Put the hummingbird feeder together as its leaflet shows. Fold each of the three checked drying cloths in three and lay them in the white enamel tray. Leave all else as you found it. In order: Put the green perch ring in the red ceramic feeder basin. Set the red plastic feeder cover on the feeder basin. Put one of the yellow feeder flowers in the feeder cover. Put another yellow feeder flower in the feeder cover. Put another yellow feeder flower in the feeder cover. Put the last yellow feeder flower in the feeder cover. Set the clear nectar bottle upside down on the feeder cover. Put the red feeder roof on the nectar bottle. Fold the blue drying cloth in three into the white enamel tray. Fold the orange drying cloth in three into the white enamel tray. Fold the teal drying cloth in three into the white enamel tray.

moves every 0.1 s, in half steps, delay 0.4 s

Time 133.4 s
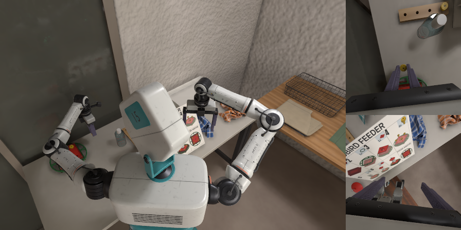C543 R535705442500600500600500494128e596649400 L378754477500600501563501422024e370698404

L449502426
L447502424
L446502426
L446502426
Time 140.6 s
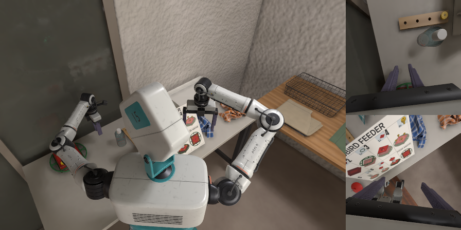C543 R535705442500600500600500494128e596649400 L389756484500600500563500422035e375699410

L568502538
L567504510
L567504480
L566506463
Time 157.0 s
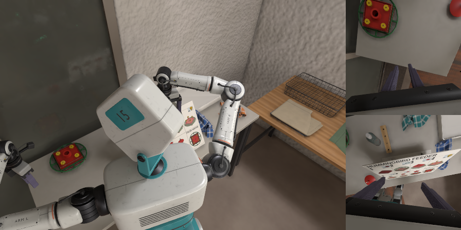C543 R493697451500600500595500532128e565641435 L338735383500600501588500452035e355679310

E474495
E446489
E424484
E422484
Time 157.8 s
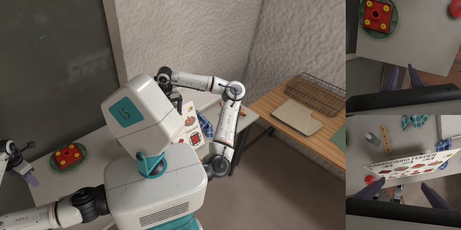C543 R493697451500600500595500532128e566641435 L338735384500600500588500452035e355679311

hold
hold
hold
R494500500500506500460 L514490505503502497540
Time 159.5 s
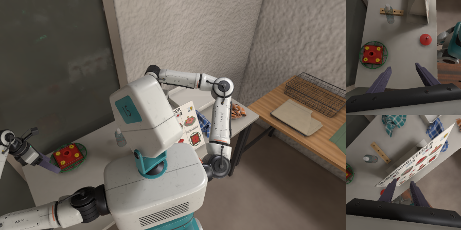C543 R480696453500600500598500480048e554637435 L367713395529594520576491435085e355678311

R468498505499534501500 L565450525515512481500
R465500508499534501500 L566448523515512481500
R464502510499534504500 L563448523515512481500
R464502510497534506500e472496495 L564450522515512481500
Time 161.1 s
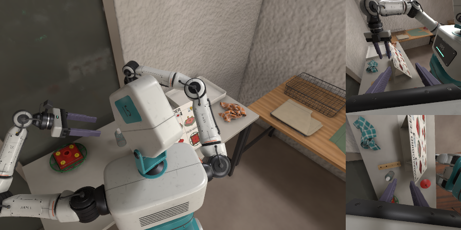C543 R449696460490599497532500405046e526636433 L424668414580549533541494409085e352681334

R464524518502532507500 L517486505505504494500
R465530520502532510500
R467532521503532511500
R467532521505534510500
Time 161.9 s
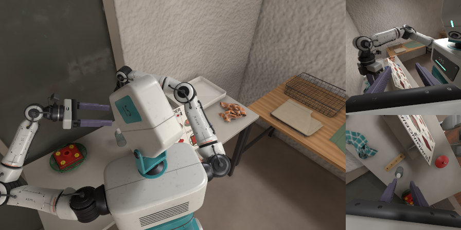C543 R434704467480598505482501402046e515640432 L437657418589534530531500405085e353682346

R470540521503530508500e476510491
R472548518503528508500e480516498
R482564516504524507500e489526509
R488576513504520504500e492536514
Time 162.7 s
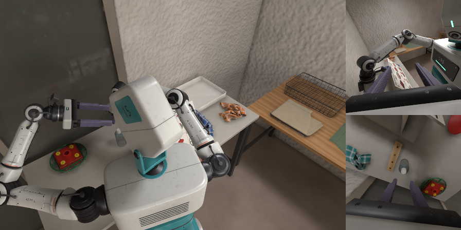C543 R421724476474595519441500420046e507647432 L437657418589534530532500405085e353682346

R500522500500500500500
R500506500
R500500500
hold
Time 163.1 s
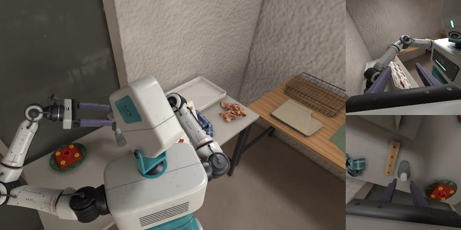C543 R420739477474594522435500424046e505656435 L437657418589534530532500405085e353682346

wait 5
R500510500
R500518500
R500522500
R500518500
R500516500
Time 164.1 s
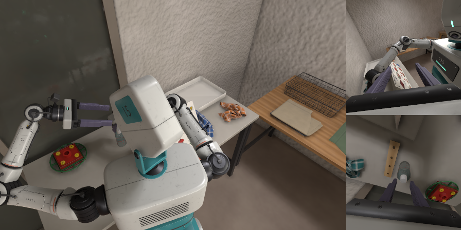C543 R420741477474594522435500424046e505658435 L437657418589534530532500405085e353682346

R500514500
R500510500e503512506
R501506501e506514508
hold
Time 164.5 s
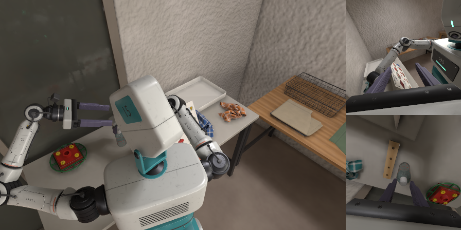C543 R420745477474594522435500424046e505660436 L437657418589534530532500405085e353682346

R500502500
hold
hold
R500500500500500500460
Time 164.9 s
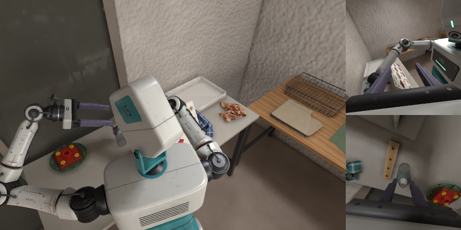C543 R420747477474594522435500424046e505662437 L437657418589534530532500405085e353682346

R500500500500500500460
R500500500500500500460
hold
R500500500500500500468
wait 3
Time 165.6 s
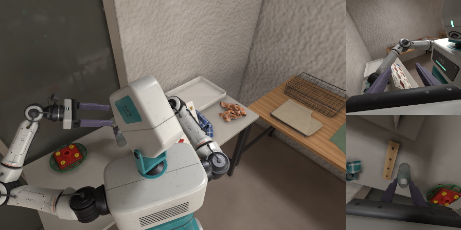C543 R420747477474594522435500424032e505662437 L437657418589534530532500405085e353682346

R500486500
R500472500
R500460500
R500454500
R500450500
R500452500
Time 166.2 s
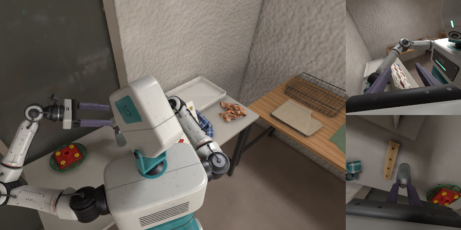C543 R420747477474594522435500424025e505662437 L437657418589534530532500405085e353682346

R500452500
R500454500
R501458501
R501468501
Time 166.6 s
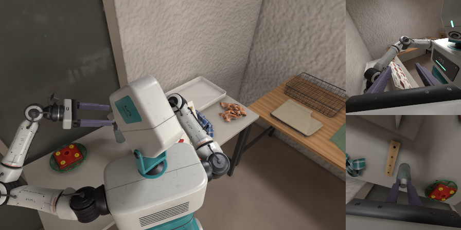C543 R420737477474594522435500424025e506657436 L437657418589534530532500405085e353682346

R499482501
hold
hold
hold
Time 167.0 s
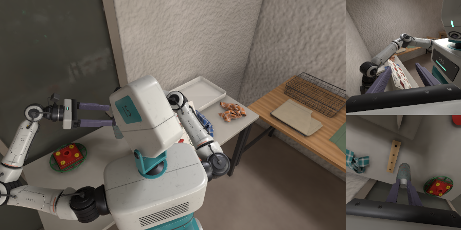C543 R420727477474594522435500424025e507653435 L437657418589534530531500405085e353682346

R504486490496504502500
R508468480489508503500
R514446470480512504500
R518432460475514504500
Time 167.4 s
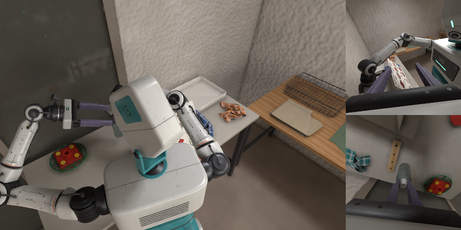C543 R420725477474594522435500424025e507653434 L437657418589534530532500405085e353682346

R520424455473516505500
R518426454473516505500
R518430457473516505500
R520436458473516505500
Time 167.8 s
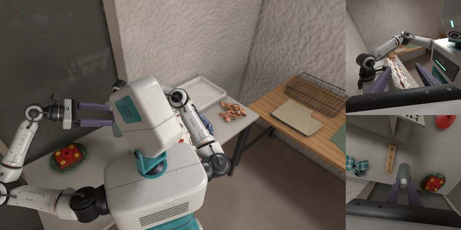C543 R422716472473595514430491429025e509650434 L437657418589534530531500405085e353682346

R526450464472516504500
R529464469472516504500
R527470471472516504500e533490506
R527470471472516504500
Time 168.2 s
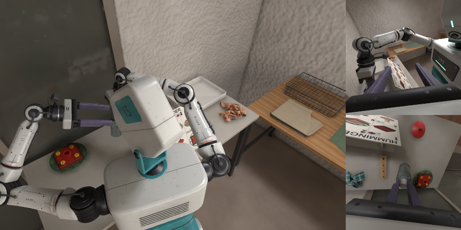C543 R426701462470595499423475441025e515644434 L437657418589534530531500405085e353682346

R527468471473516505500
R529468472473516505500
R529468472472516504500
R526468472472516504500
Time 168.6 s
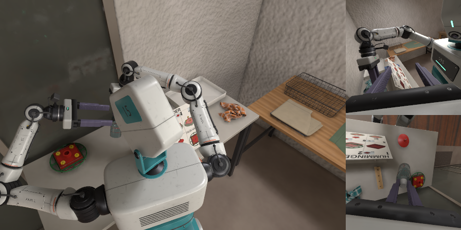C543 R432692455465592483418461458025e522641435 L437657418589534530532500405085e353682346

R526468472473516505500
R527468474473516505500
R530472479470516505500
R533480485470516505500
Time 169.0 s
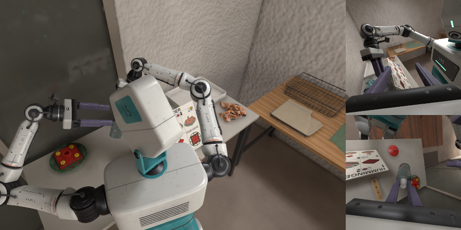C543 R438685449459586470415452478025e532640437 L437657418589534530532500405085e353682346

R535486489473516505500
R536488490473516505500
R538490492472516504500
R538492494472516504500
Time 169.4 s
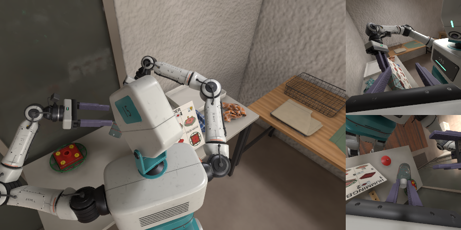C543 R444679444451576458416446500025e542641439 L437657418589534530531500405085e353682346

R537492496473516505500
R537490496473516505500
R538488494473516505500
R538490494472516504500
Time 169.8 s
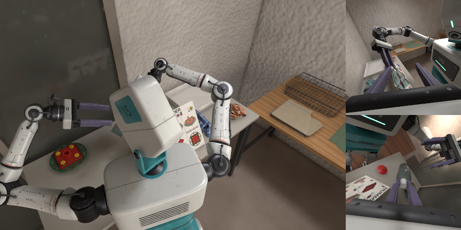C543 R452676442442565451420445522025e555645440 L437657418589534530531500405085e353682346

R537490496472516504500
R538490497472516507500
R538488497472516507500e556520478
R537490496473516505500e553516475
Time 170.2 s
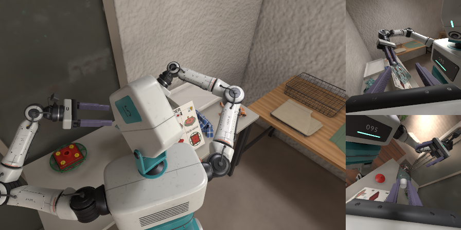C543 R460674441433552447426448543025e568651439 L437657418589534530531500405085e353682346

R531494493473516505500e552524477
R528500490473516505500
R527504492472516504500
R524504492472516504500
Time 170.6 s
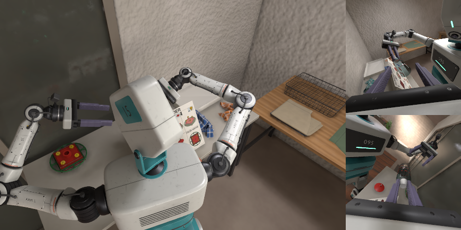C543 R469672440424537447435456562025e581656435 L437657418589534530531500405085e353683346

R522506491473514505500
R522506488473514505500
R524506489473516505500
R522508491473516505500
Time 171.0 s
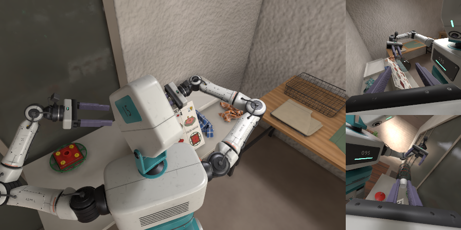C543 R475672438416524451445469578025e592662430 L437657418589534530531500405085e353682346

R522508491473516505500
R522506491473516505500
R520504494479512505500
R513504495486508503500
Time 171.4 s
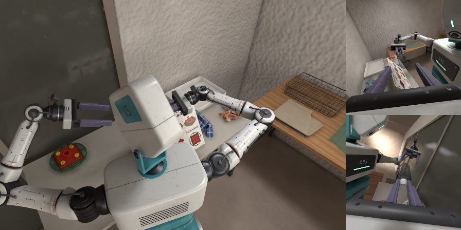C543 R480674436410511458457484589025e601668423 L437657418589534530531500405085e353682346

hold
R501502499
R500500500500500500500
hold
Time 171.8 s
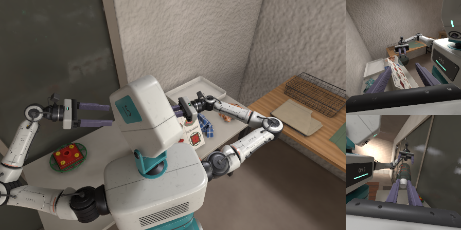C543 R484675434406501467467498594025e609674414 L437657418589534530531500405085e353682346

hold
hold
hold
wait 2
L510504504
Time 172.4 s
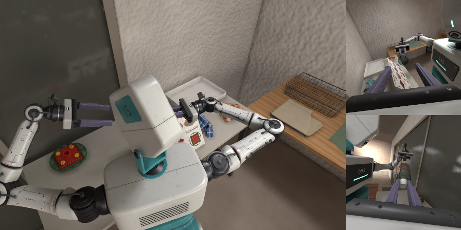C543 R484675434405500468468500595025e610675412 L437657418589534530532500405085e353682346

L523508508
L536512511
L543516515
L547518517
L546516515
L547516514
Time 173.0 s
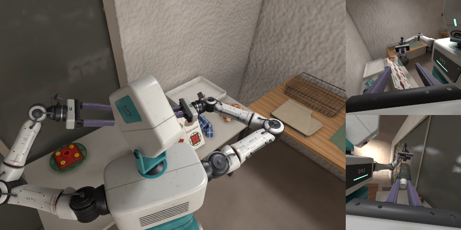C543 R484675434405500468468500595025e610675412 L440658419589534530532500405085e353682347

L546516515e507496525
L546518515
L546516515
L547518517
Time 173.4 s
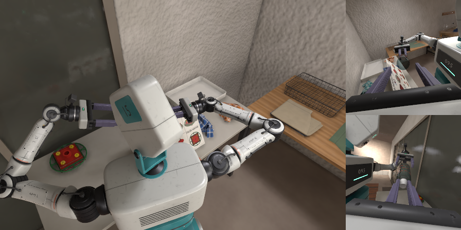C543 R484675434405500468468500595025e610675412 L451662423589535530531500405085e354683353

L544518517
L537514513
L527510509
L513504504
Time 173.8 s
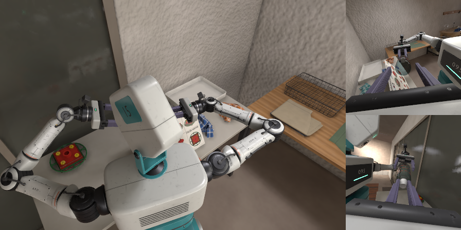C543 R484675434405500468468500595025e610675412 L461666426589535529531500405085e356683360

L504502501500498500500
hold
hold
hold
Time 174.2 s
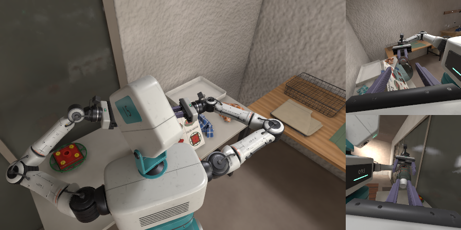C543 R484675434405500468468500595025e610675412 L468669428589535529531500405085e359683366

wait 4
L500500500500500500460
L500500500500500500460
L500500500500500500460
hold
L500500500500500500460
L500500500500500500460
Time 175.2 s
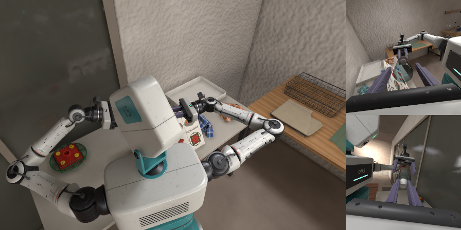C543 R484675434405500468468500595025e610675412 L469669429589535530532500405085e359683366

L500500500500500500490
L500500500500500500490
L500500500500500500490
hold
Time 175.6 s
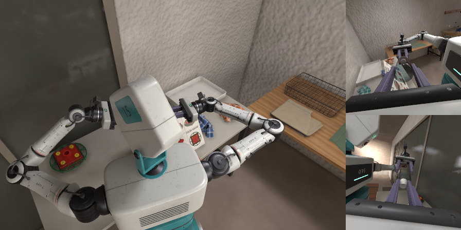C543 R484675434405500468468500595025e610675413 L468669429589535530532500405056e359683366

hold
hold
hold
hold
R500500500500502500530
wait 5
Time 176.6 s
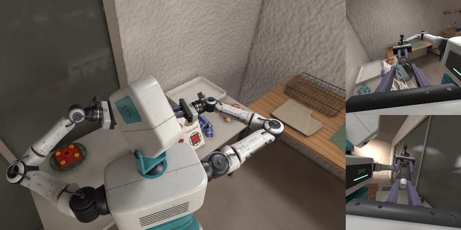C543 R484675434405500468468500595025e610675412 L468669429589534530532500405056e359683366

hold
hold
hold
hold
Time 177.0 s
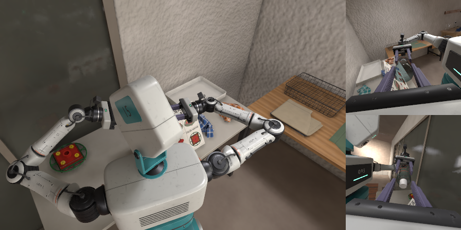C543 R484675434405500468468500595055e610676412 L468669429589535530532500405056e359683366

R513500504
R526502508
R536502511
R539502514
R540504516
R542504514
R543502515
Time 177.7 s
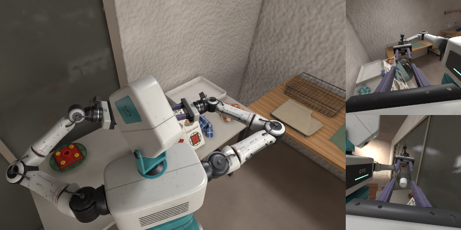C543 R487675435405500469469500595055e611676410 L468669429589535530532500405056e359683366

R542502514
R536502511
R527502509
R514502505
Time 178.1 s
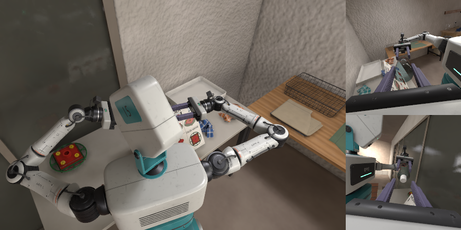C543 R496676438405500469469500595055e613678406 L468669429589535530532500405056e359683366

hold
hold
hold
L481502496497498503500
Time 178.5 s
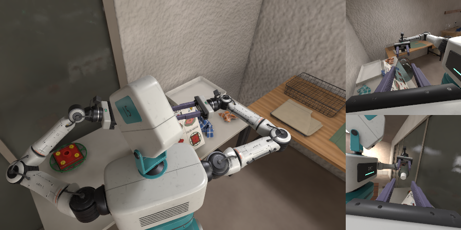C543 R504676440405500469469500595055e615680403 L468669429589535530532500405056e359683366

L463508493496498507500
L439512490493496513500
L423516489489496517500
L416518488489496517500
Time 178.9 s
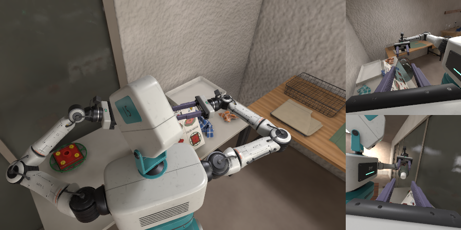C543 R504677441405500469469500595055e615680403 L468669429589535530532500405056e359683366

L415520486488494519500
L413518485489494520500
L413516485489494520500e492484465
L415518486489494520500e495482470
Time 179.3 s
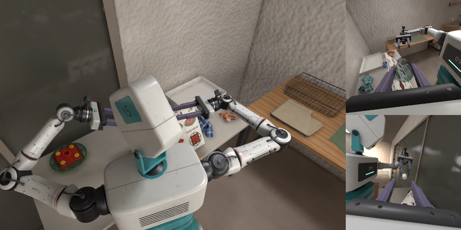C543 R504677441405500468468500595055e615680403 L454672426584545530535498406056e356681359

L415518486489496520500
L413518488488496519500
L413518488488494519500
L416524496489494520500
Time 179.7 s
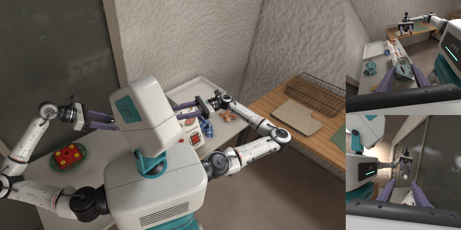C543 R504676441405500469469500595055e615679403 L435676423575559530540496408056e354679350

L421532506490494523500
L424540517488494522500
L427546525488494522500
L430550528488494522500
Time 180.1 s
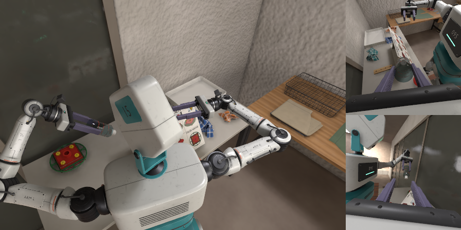C543 R504677441405500469469500595055e615680403 L416680421565571527544494410056e353677346

L430550531490492523500
L429548530488492524500
L429548530487494523500
L429548530488494522500e508490527
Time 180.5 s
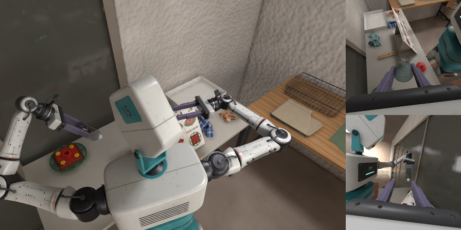C543 R504677441405500469469500595055e615680403 L400689424552583523548494413056e353677348

L429548530490494523500
L427546528490494523500
L430546528490494523500
L429546530490494523500
